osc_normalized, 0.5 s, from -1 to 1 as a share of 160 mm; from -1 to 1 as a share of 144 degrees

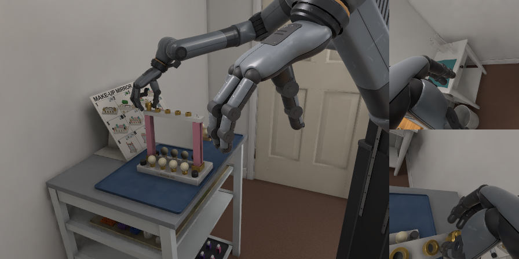R 526 -488 1033, 0 -1 -100, 100 9 -1, 31, tips 17 23 123, 26 70 125, 6 71 124, -13 40 66. L 452 203 1199, 0 0 -100, -100 0 0, 96, tips 17 13 122, 29 -106 123, 6 -107 125, -18 -107 121. Camera 627 522 1346, -24 -89 -38, -96 28 -4

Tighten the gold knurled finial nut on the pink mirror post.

[0.004, -0.015, -0.001, -0.002, 0.002, 0.344, 0.35, 0.000, 0.000, 0.000, 0.000, 0.000, 0.000, 0.000, 0.000, 0.000, 0.000, 0.000, 0.000, 0.000, 0.000, 0.000, 0.000, 0.000, 0.000, -1.00, 0.000, 0.000, 0.000, 0.000, 0.000, 0.000, 0.000, 0.000, 0.000, 0.000, 0.000, 0.000]
